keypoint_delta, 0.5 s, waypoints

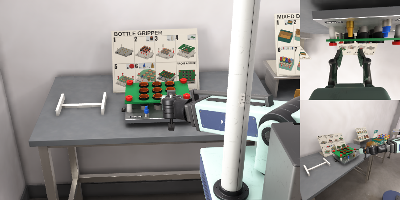R 63 793 1472, 2 34 94, -100 2 2, 44. Camera 923, -1 48 88, 100 3 0

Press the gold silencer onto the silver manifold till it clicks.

R503380525498561471484559466
